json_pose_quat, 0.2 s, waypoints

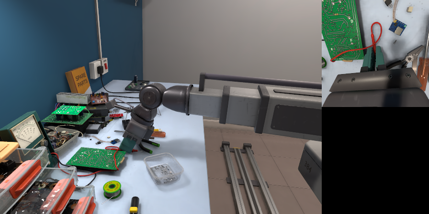R 651 -66 20, 44 7 -90, 9 -100 -3, 7. Camera 464 497 378, 14 -92 -36, -99 -16 2
{"arm": {"position": [0.651, -0.066, 0.020], "rotation": [0.025, -0.973, -0.041, -0.226], "gripper": 0.007}}

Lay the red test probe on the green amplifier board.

{"arm": {"position": [0.651, -0.066, 0.022], "rotation": [0.024, -0.973, -0.041, -0.226], "gripper": 0.004}}
